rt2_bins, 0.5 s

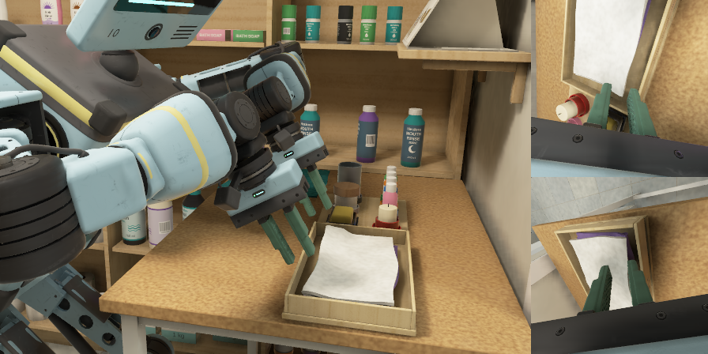R 519 -197 89, 49 8 -87, -87 0 -49, 22. L 523 7 89, 50 -10 -86, -87 0 -50, 22. Base. Camera 620 -892 397, -20 94 -27, 98 22 2

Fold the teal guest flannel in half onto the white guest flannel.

0 118 128 146 129 140 128 197 118 128 147 129 139 128 197 128 128 128
